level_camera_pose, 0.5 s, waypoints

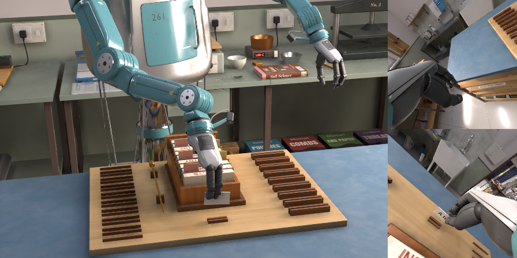R 28 597 1147, 1 100 -3, 17 -3 -98, 0, tips 16 41 124, 21 54 125, 5 53 124. L 423 509 1728, 0 100 0, -63 0 78, 29, tips 15 -25 124, 21 -69 125, 4 -69 125. Base. Camera 690, -1 36 93, 100 3 0
R507649537501600497517497402000t500500500i500500500m500500500 L606627682500600500437500578029t500500500i500500500m500500500 B500500500

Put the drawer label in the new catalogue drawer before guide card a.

R503629557500600495517495402000t501513495i499494498m500494497
